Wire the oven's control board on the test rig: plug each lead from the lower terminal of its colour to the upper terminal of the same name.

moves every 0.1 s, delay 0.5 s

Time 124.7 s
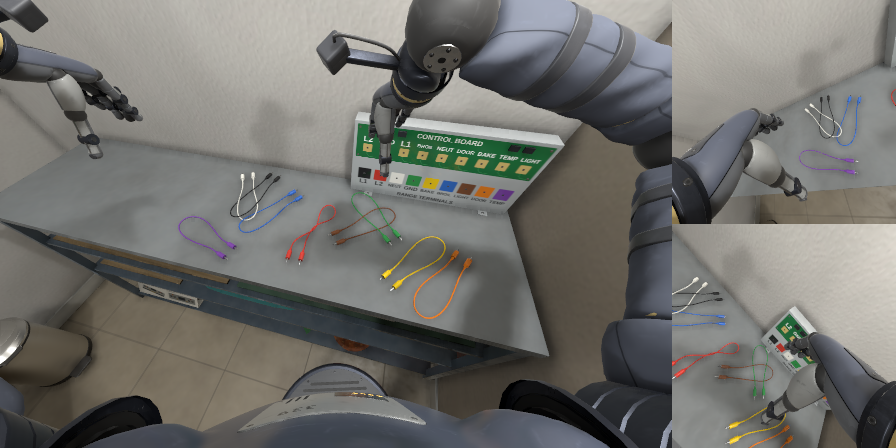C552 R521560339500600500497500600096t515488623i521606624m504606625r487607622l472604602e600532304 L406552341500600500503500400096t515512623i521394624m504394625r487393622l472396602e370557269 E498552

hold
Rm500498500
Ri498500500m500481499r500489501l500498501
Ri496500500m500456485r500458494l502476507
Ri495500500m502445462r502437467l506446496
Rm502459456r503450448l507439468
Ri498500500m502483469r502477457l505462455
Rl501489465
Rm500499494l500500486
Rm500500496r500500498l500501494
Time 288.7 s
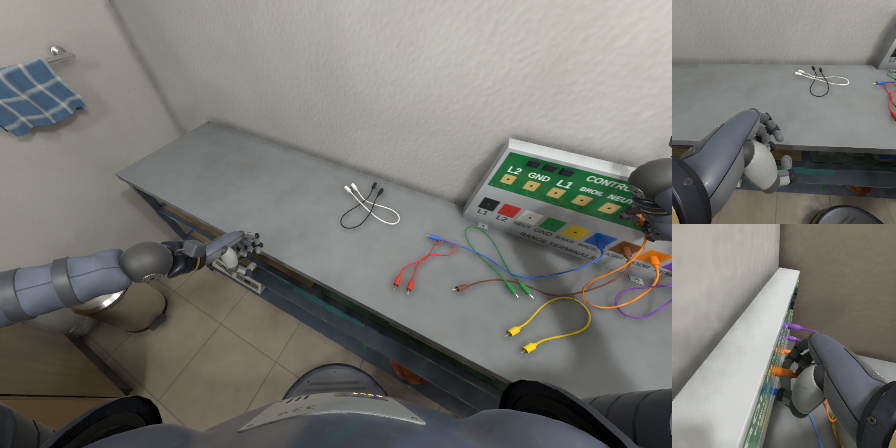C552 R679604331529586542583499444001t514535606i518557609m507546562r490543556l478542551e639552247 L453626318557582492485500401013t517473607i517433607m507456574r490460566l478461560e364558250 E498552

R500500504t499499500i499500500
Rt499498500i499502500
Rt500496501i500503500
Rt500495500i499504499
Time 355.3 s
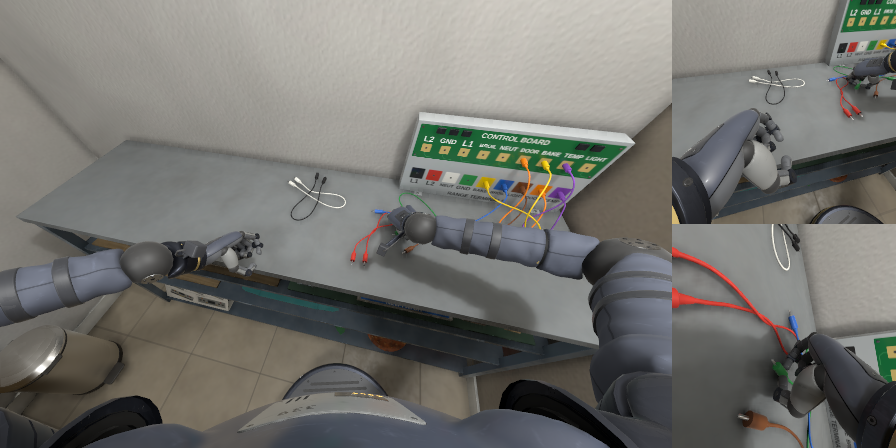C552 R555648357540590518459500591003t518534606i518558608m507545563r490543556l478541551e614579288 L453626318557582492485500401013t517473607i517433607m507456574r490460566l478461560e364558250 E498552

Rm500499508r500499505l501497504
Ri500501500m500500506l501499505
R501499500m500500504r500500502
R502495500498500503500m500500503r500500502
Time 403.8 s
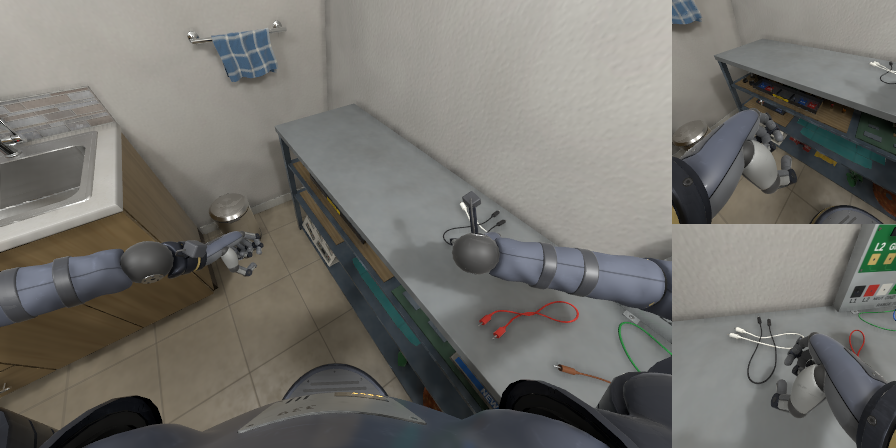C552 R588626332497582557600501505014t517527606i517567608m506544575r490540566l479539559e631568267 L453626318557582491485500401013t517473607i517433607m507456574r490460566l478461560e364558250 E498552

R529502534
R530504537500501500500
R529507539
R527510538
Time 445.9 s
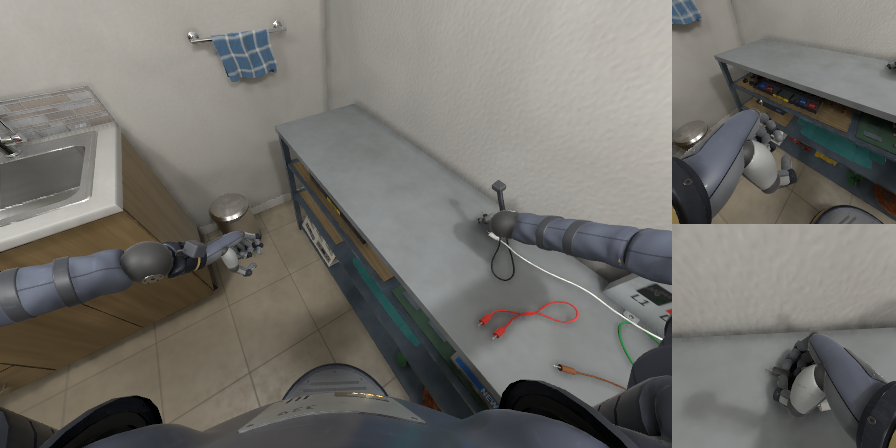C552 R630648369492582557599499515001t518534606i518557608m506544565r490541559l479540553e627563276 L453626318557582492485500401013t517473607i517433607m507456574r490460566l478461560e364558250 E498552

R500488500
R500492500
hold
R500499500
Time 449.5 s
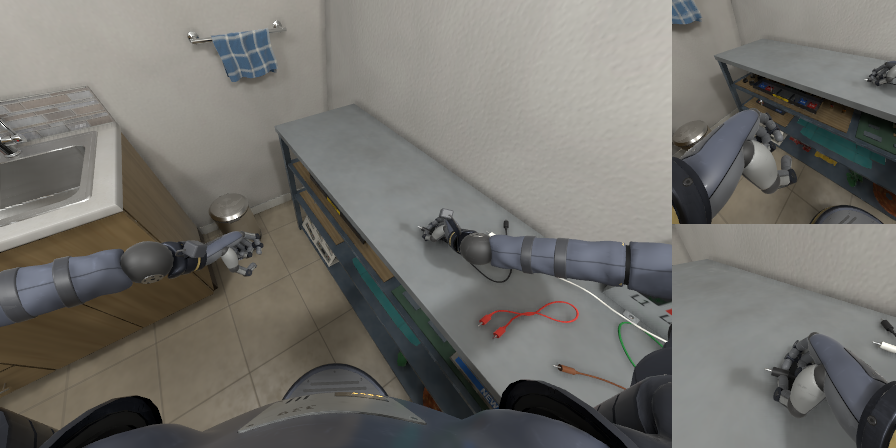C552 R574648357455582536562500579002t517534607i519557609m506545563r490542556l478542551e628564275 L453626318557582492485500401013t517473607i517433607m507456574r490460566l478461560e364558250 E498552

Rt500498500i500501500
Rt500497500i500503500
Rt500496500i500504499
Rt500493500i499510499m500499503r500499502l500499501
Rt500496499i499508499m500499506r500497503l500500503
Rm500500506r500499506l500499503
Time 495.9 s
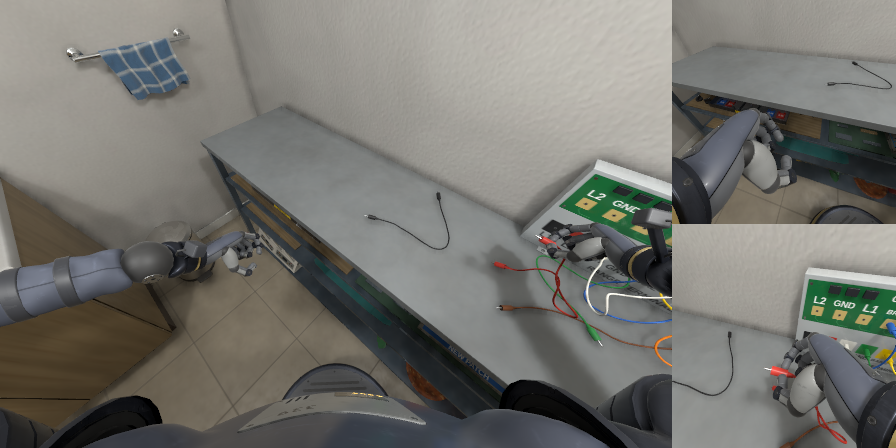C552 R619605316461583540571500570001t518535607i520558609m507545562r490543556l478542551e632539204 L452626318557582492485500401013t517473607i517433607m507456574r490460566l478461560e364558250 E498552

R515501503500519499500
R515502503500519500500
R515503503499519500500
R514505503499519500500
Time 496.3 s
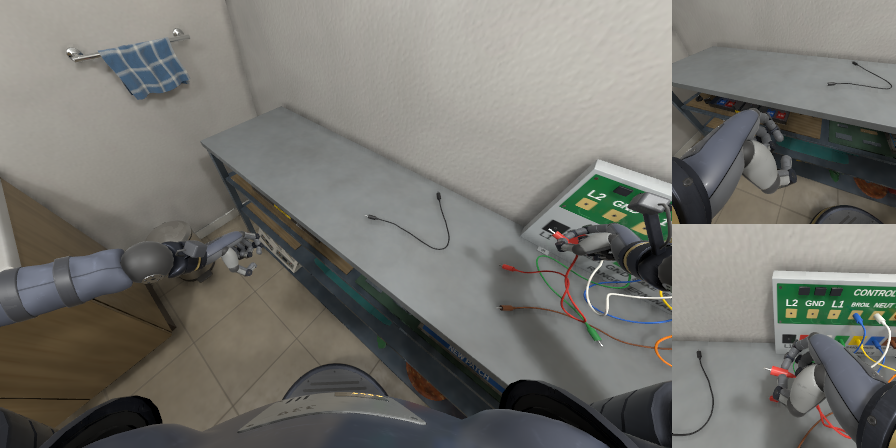C552 R626604318474583549588500547001t518535607i520558609m507545562r490543556l478542551e633545205 L453626318557582492485500401013t517473607i517433607m507456574r490460566l478461560e364558250 E498552

R514506503500519500500
R514507503500519500500t503515491
R513507502499519500500
R512508502499519500500
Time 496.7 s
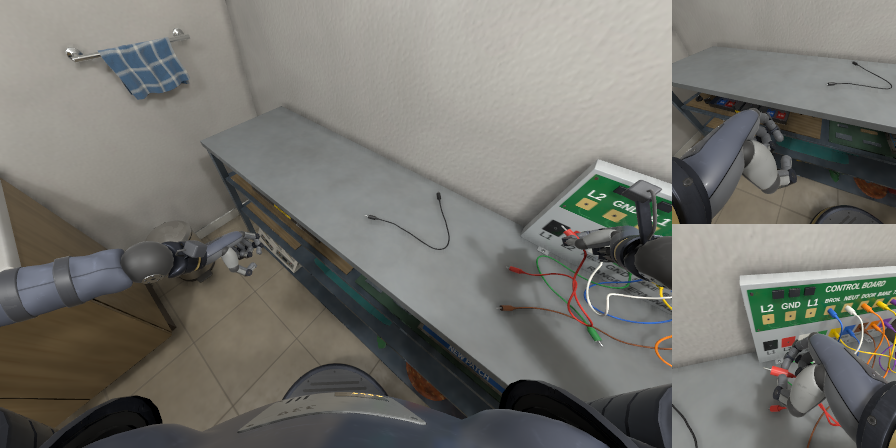C552 R633604319489583555598500520001t518535607i520558609m507545562r490543556l478542551e636548211 L453626318557582492485500401013t517473607i517433607m507456574r490460566l478461560e364558250 E498552

R512510503500519500500
R511511503500519500500
R511511502499519500500
R511511502499519500500
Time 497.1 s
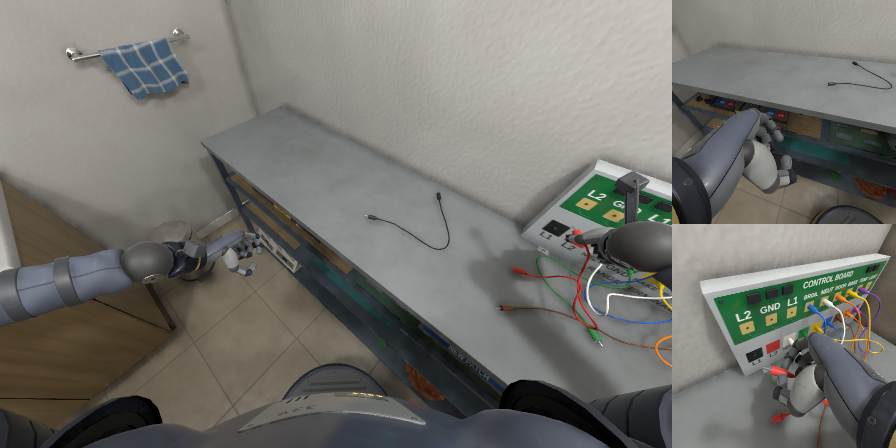C552 R640607320504583555600500492001t519535607i520558609m507545562r490543556l478542551e638549221 L453626318557582492485500401013t517473607i517433607m507456574r490460566l478461560e364558250 E498552

R510511503500519500500
R509512503500518500500
R507510503500513500500
R505508502500509500500
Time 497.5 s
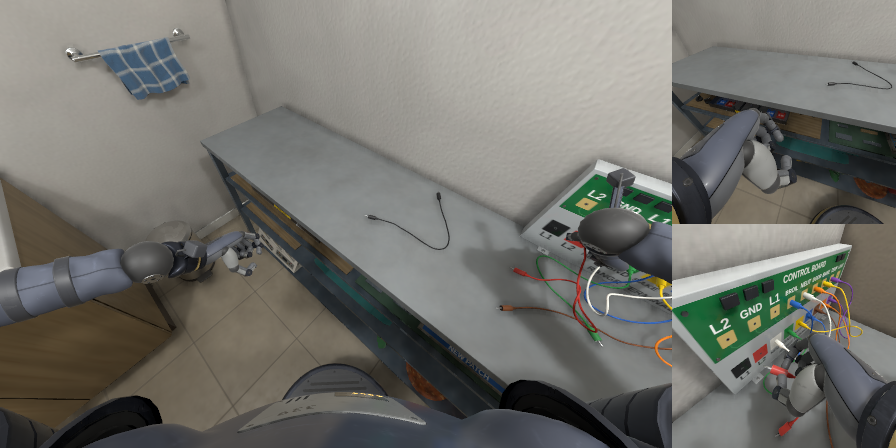C552 R646611321519583552593500465001t520535607i520557609m507545562r490543556l478542551e639551232 L452626318557582492485500401013t517473607i517433607m507456574r490460566l478461560e364558250 E498552

R504506501500507500500
R505506501499506500500
R504506502499506500500
R505508503500506500500e498510507 Le501500500
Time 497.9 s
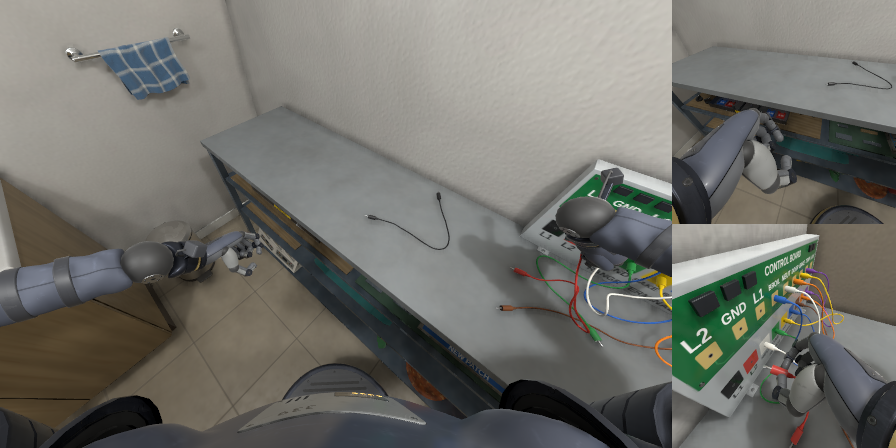C552 R651616322532584544581500441001t520535607i520557609m507545562r490543556l478542551e639552244 L452626318557582492485500401013t517473607i517433607m507456574r490460566l478461560e364558250 E498552

R509515504500505500500e497515506
R513523505500504500500e496518509
R512521507500503500500
R508516505t502517491i502483489
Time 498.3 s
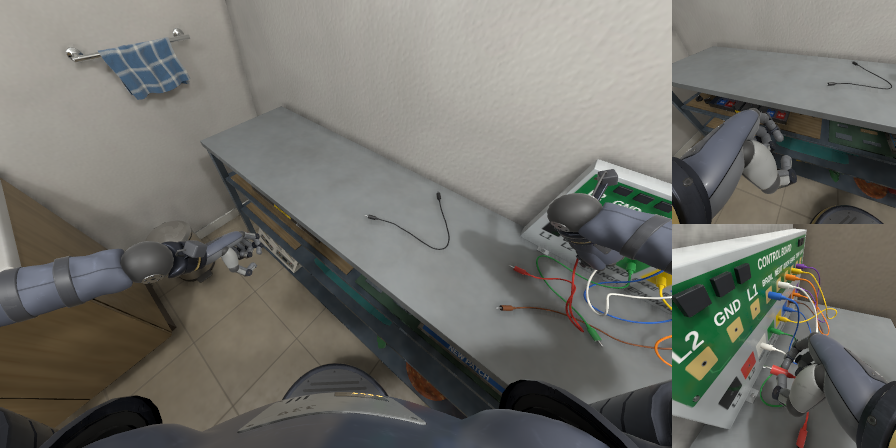C552 R653619323537584540574500433001t520535607i520557609m507545562r490543556l478542551e638554249 L453626318557582492485500401013t517473607i517433607m507456574r490460566l478461560e364558250 E498552

R504507504i502483488
Rt502515492i502485490
hold
hold
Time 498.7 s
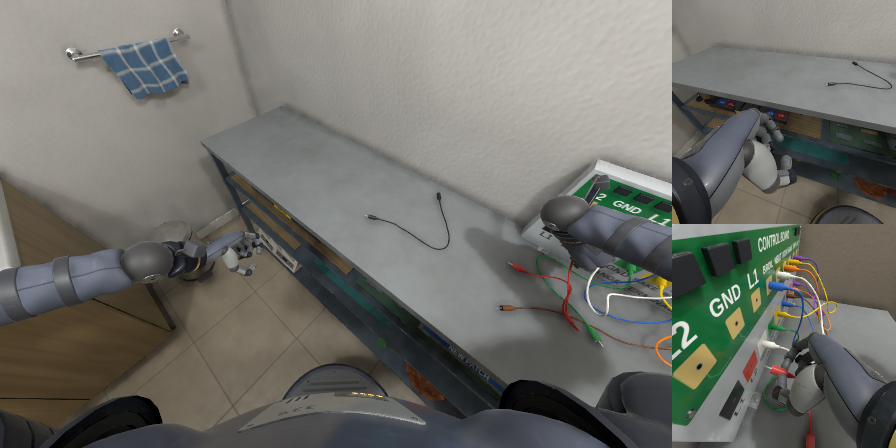C552 R657627325539584538569500428001t520535607i520557609m507545562r490543556l478542551e637559253 L452626318557582492485500401013t517473607i517433607m507456574r490460566l478461560e364558251 E498552

hold
hold
R503503503
R506506507
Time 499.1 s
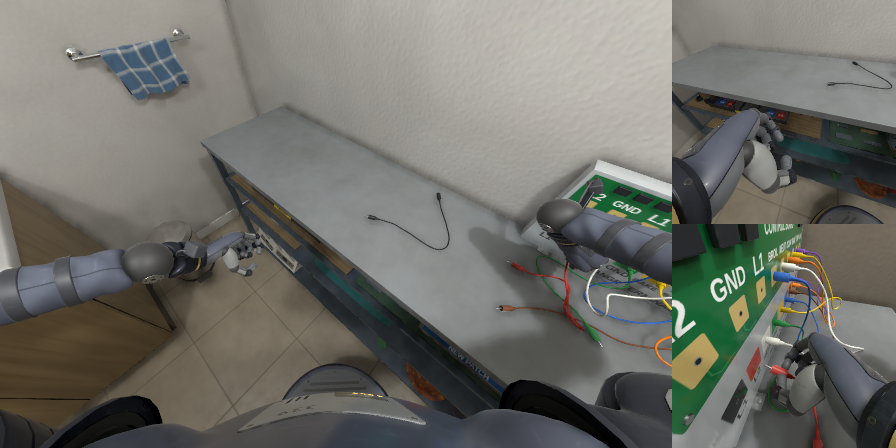C552 R659630326540584537569500427001t520535607i519557609m507545562r490543556l478542551e636562255 L453626318557582492485500401013t517473607i517433607m507456574r490460566l478461560e364558251 E498552

R506505507
R505502505
R503500503
R502500502
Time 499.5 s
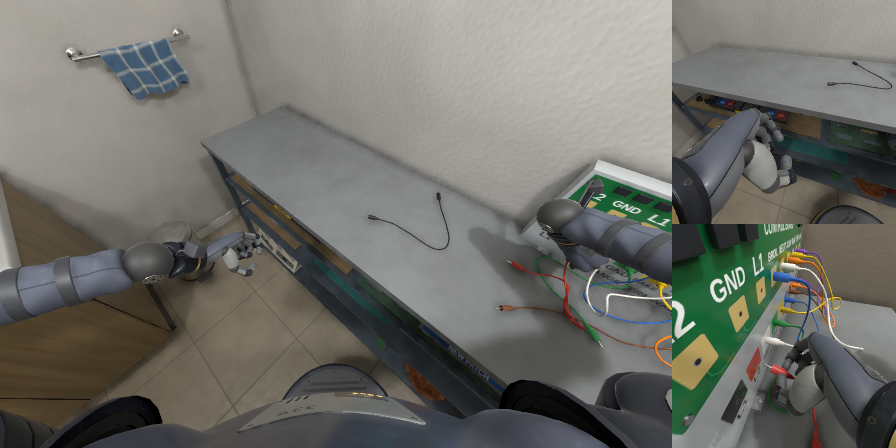C552 R659630326540584537569500427001t520535607i518557609m507545562r490543556l478542551e636561255 L453626318557582492485500401013t517473607i517433607m507456574r490460566l478461560e364558251 E498552

R501500502
hold
R501500501
hold
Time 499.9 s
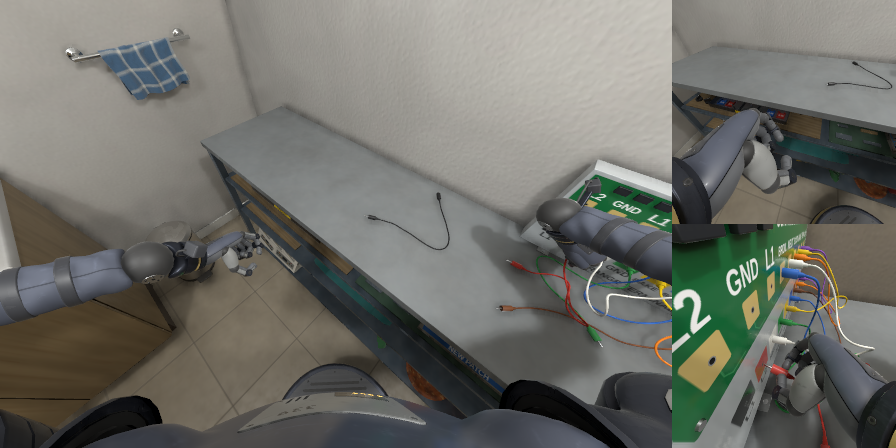C552 R661631329540584537569500427001t520535607i518557609m507545562r490543556l478542551e636563257 L452626318557582491485500401013t517473607i517433607m507456574r490460566l478461560e364558250 E498552

Rt501517490i503484489
Rt501520488i504481487
Rt501517490i503484489r500501500
Rt502520488i504481487
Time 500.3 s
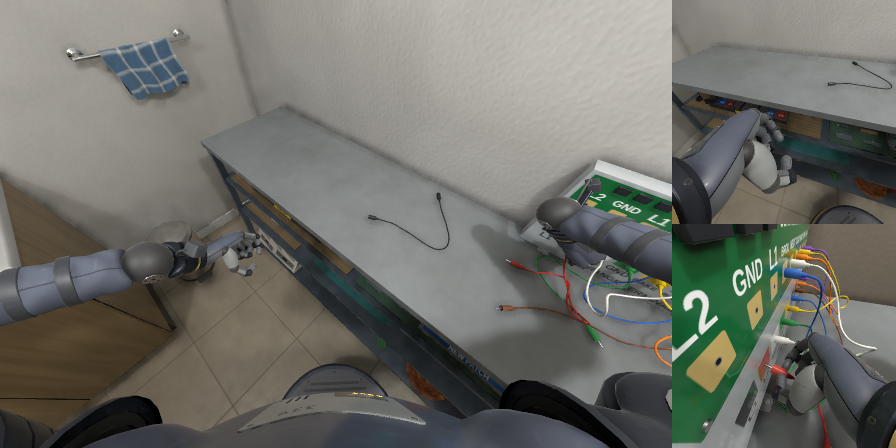C552 R662632329540584537569500427001t520535607i518557609m507545562r490543556l478542551e635563257 L453626318557582492485500401013t517473607i517433607m507456574r490460566l478461560e364558251 E498552

R500499500t502522485i505479484
Rt502525483i505477482
Rt502524483
Rt502520487i505481486m500501499r500500499l500501499
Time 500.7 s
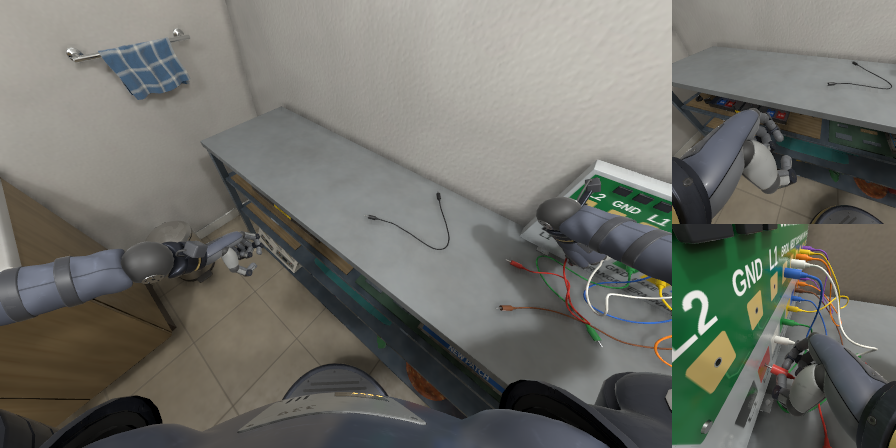C552 R662632329540584537569500427001t520535607i519557609m507545562r490543556l478542551e635563258 L453626318557582492485500401013t517473607i517433607m507456574r490460566l478461560e364558251 E498552

R502498500500498500500t501516491i503484490r499501498
R503497500500496500500t501512493i503488492
R504496501501495500500t501514492i503486491r499500500
R504496503501495500500t501515491i503485490m500499501r500499501l500499501
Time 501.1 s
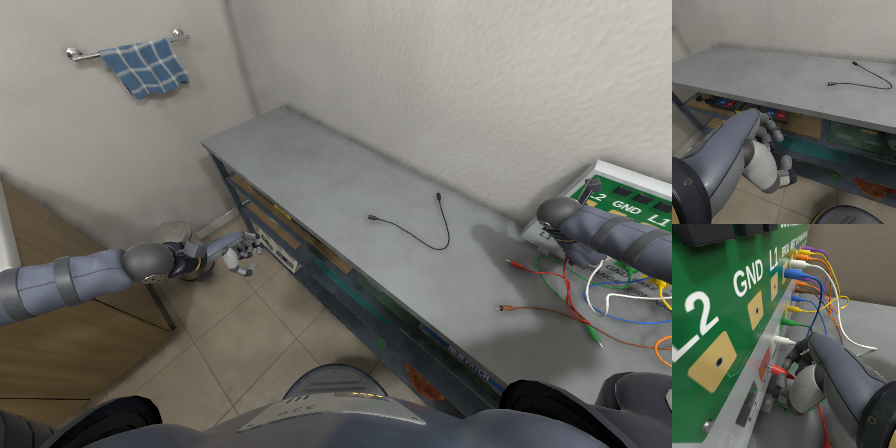C552 R662631329540584537569500427001t520535607i518557609m507545562r490544556l478542551e635563257 L453626318557582492485500401013t517473607i517433607m507456574r490460566l478461560e364558251 E498552

R505497505501497499500t502517490i504484489
R505498506502500498500t502518489i504482488
R504499507503502498500t503520487i505481486
R504500507504502497500i505480486
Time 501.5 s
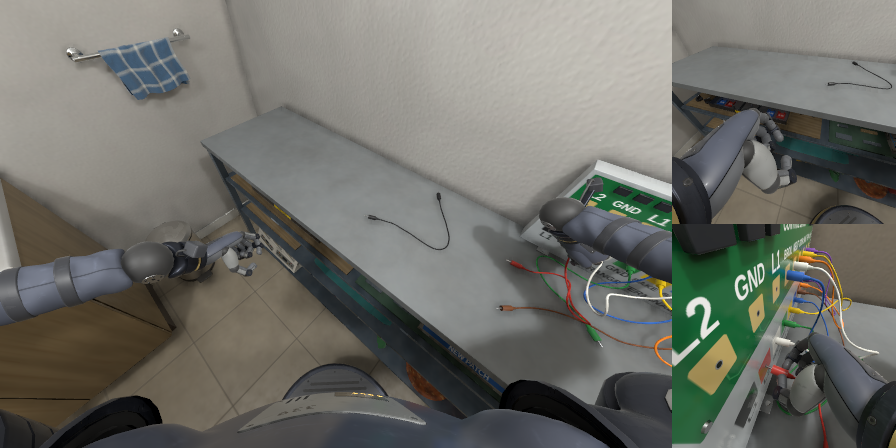C552 R662631329538584539571500430002t519535607i518557609m507546561r489544555l478543550e636563256 L453626318557582492485500401013t517473607i517433607m507456574r490460566l478461560e364558251 E498552

R505500507504502497500
R506500508l501500500
R506500509
R505500507
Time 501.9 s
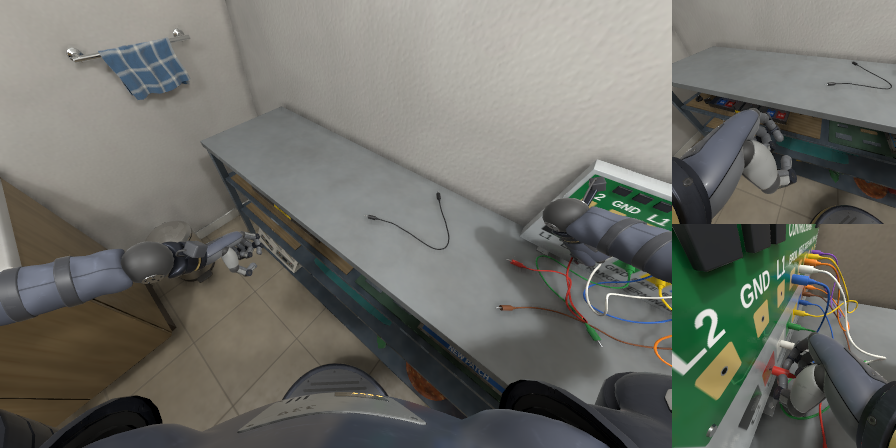C552 R664630331539583541573500432001t518535607i518558609m507545562r490543556l477542551e636562256 L453626318557582492485500401013t517473607i517433607m507456574r490460566l478461560e364558251 E498552

hold
R504500506
hold
hold
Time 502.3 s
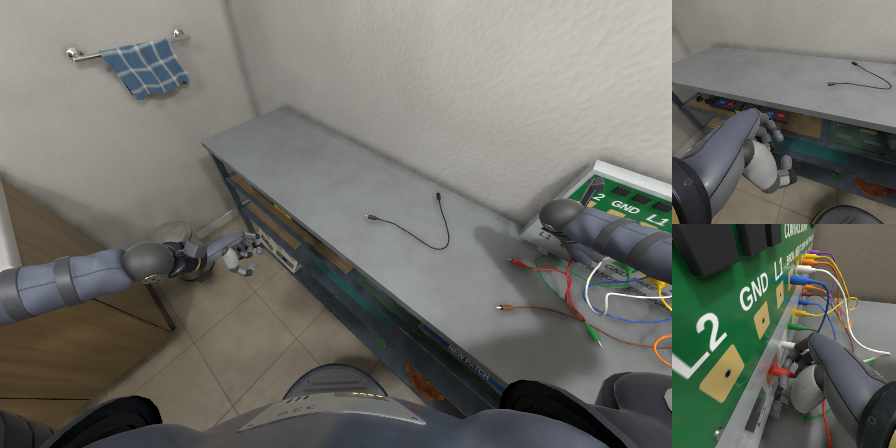C552 R665630332542580543572500430001t517535606i518558609m507545562r490543556l478542551e636563257 L453626318557582492485500401013t517473607i517433607m507456574r490460566l478461560e364558251 E498552

hold
Rt505517491i504483488
Rt505515492i504484489
Rt505513493i503485490
R503500505t505512494i503486492
R502500504i503487492
R501500503t503509496i502490494
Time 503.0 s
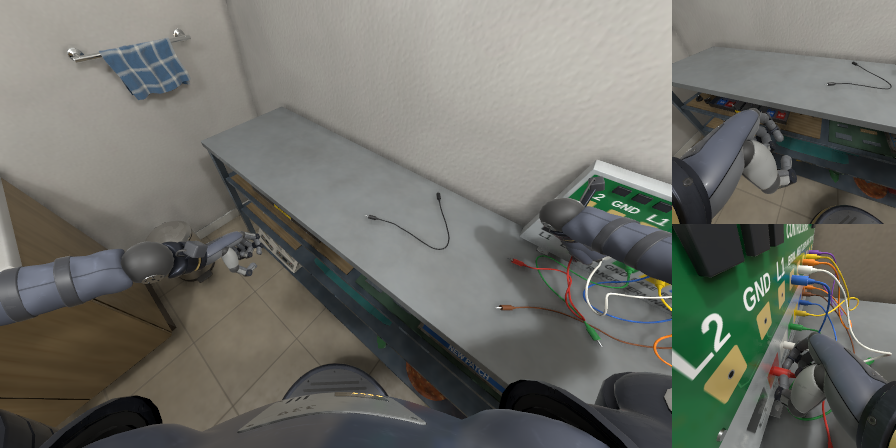C552 R665630333542580543571500430001t517535606i518558609m507545562r490543556l478542551e636563258 L453626318557582492485500401013t517473607i517433607m507456574r490460566l478461560e364558251 E498552

R500500502t501503499i501496499
Rt499499500i500501500
Rt500498500i500502500
Rt500496500i500503500
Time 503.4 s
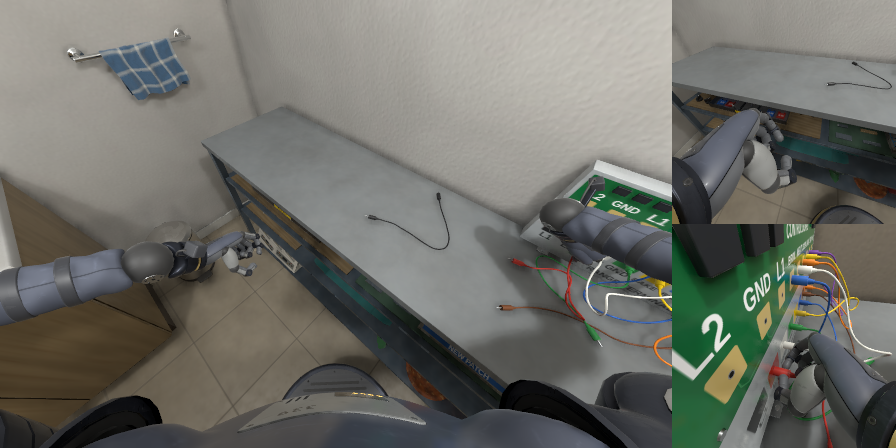C552 R665630333542580543571500430001t517535606i518558609m507545562r490543556l478542551e636563257 L453626318557582492485500401013t517473607i517433607m507456574r490460566l478461560e364558251 E498552

R500501501500500500500t500495500i500504500
Ri499506499m500499505r500498504l500498504
Rt500498500m500498507r500499503l500499503
R500500500i499502499m500498508r500498507l501498505
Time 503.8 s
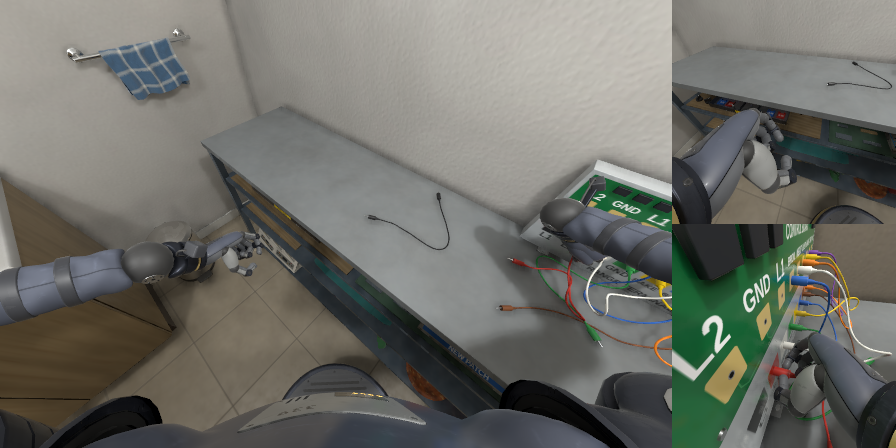C552 R665629332542580543572500430003t517534606i518559609m507545562r490543556l478542551e636563257 L453626318557582492485500401013t517473607i517433607m507456574r490460566l478461560e364558251 E498552

Ri500499499m499500506r500500504
R499499499t500498500i500501500m499501505r500500504
R493492495r500500503l500500502
R485483491500499500500t500498500m500500502r500500503
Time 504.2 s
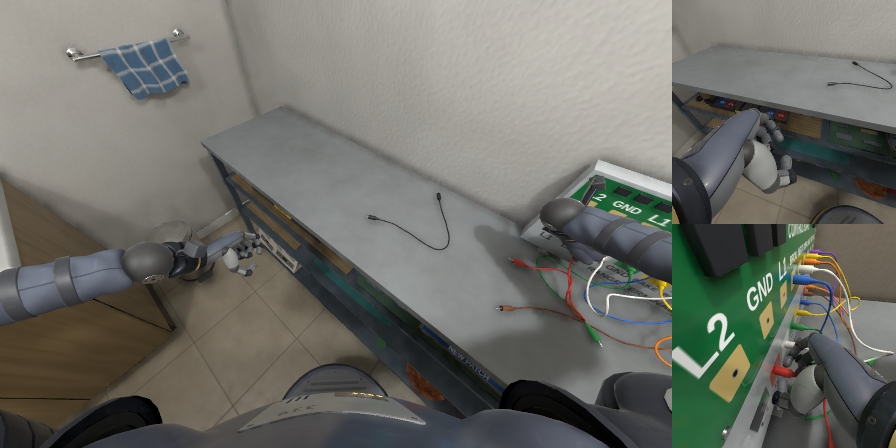C552 R665629332542580544572500430010t517529606i518565609m507544565r490542558l478541553e636563257 L452626318557582491485500401013t517473607i517433607m507456574r490460566l478461560e364558251 E498552

R474474490500495500500l500500502
R464470491500491500500r500499501
R458469495499489500500r500499501l501500502
R455472499499488501500
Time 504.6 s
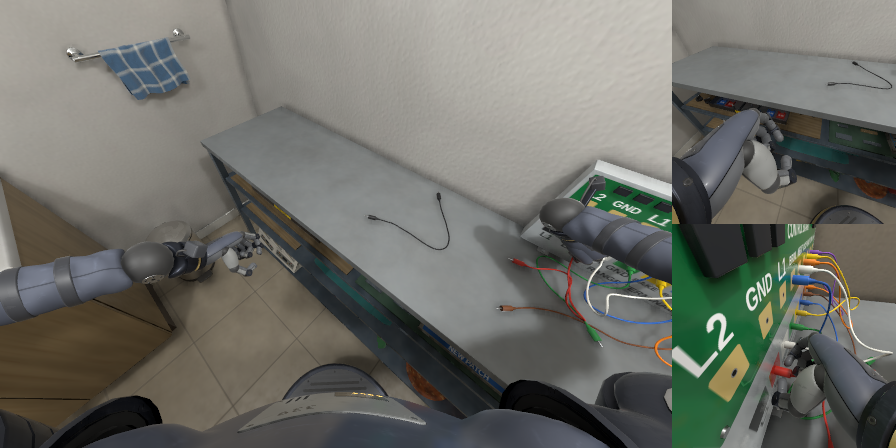C552 R665629332542580543572500430011t517528606i517566608m506544573r490541563l479539556e636563257 L453626318557582491485500401013t517473607i517433607m507456574r490460566l478461560e364558250 E498552

R452476505499487501500
R451480510499486500500
R450486516499487500500
R451491521499487501500
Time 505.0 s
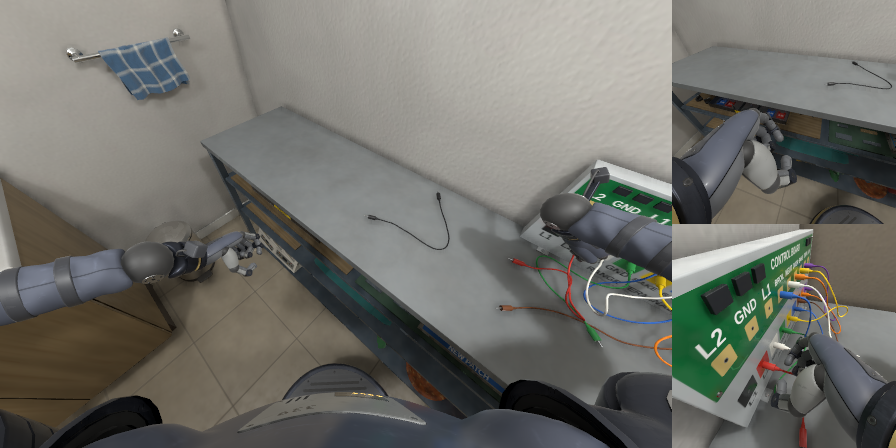C552 R654620329539580546576500435013t517527606i517567608m506543574r490541566l478539558e637558251 L453626318557582491485500401013t517473607i517433607m507456574r490460566l478461560e364558251 E498552

R453498527499487501500e489511533
R456504531499487500500e486514535
R460509535500487500500e484515534
R464516537499488500500
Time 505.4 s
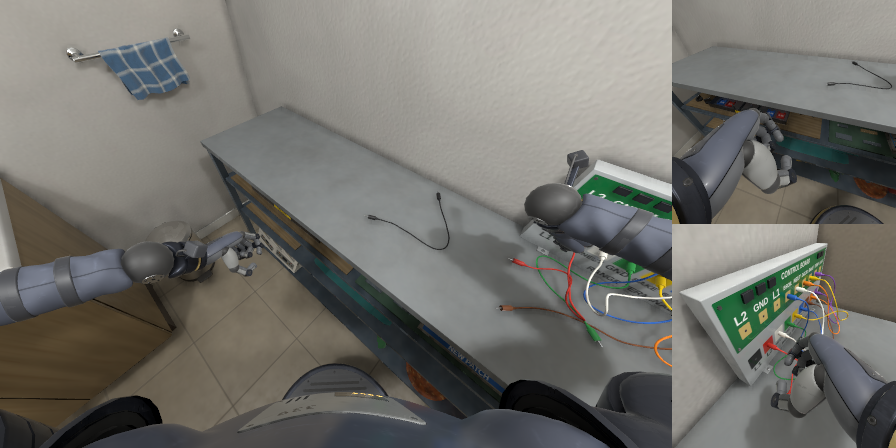C552 R631608331528581552588500453013t517527606i517567608m506543574r490540566l479539560e637558252 L453626318557582492485500401013t517473607i517433607m507456574r490460566l478461560e364558251 E498552

R470520540500491500500
R474524542500494500500
R479528543
R484531543e472516530
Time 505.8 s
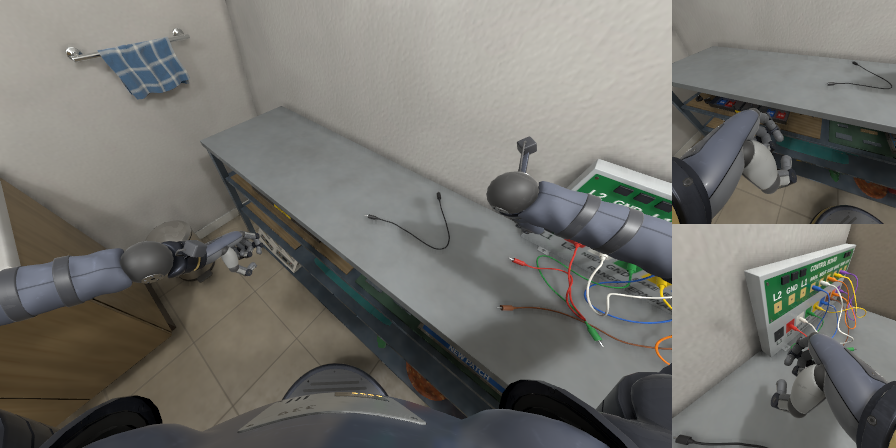C552 R611608343517582555596500471013t517527606i517567608m506543574r490540566l479539560e633563265 L453626318557582492485500401013t517473607i517433607m507456574r490460566l478461560e364557250 E498552

R488532541e472514526
R492530538e472513523
R496529531
R499525525
